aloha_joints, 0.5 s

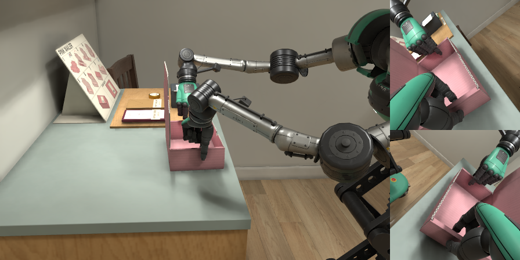R joints 68 35 -40 50 89 -98 -88, 577 -280 899, -1 0 -100, -9 100 0, 1, tips 15 35 124, 16 58 126, 6 45 62, -10 43 56, -22 41 51. L joints 65 8 -50 66 71 -76 -44, 558 -61 899, 1 0 -100, -9 100 0, 1, tips 15 -36 124, 16 -58 125, 7 -45 62, -10 -42 56, -22 -42 51. Torso joints 254. Base. Camera 609 907 1347, -3 -93 -36, -100 3 1
[1.137, 0.138, -0.870, 1.143, 1.244, -1.332, -0.774, 0.01, 0.015, -0.036, 0.124, 0.016, -0.058, 0.125, 0.007, -0.045, 0.062, -0.010, -0.042, 0.056, -0.022, -0.042, 0.051, 1.187, 0.605, -0.702, 0.868, 1.545, -1.706, -1.531, 0.01, 0.015, 0.035, 0.124, 0.016, 0.058, 0.126, 0.006, 0.045, 0.062, -0.010, 0.043, 0.056, -0.022, 0.041, 0.051, 0.254, 0.000, 0.000, 0.000]

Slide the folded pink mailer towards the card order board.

[1.137, 0.138, -0.870, 1.143, 1.243, -1.332, -0.774, 0.16, 0.015, -0.026, 0.124, 0.015, -0.068, 0.125, 0.007, -0.044, 0.066, -0.010, -0.041, 0.060, -0.021, -0.040, 0.054, 1.186, 0.605, -0.702, 0.868, 1.545, -1.705, -1.531, 0.16, 0.015, 0.026, 0.124, 0.015, 0.067, 0.126, 0.006, 0.044, 0.066, -0.010, 0.042, 0.060, -0.022, 0.040, 0.054, 0.254, 0.000, 0.000, 0.000]
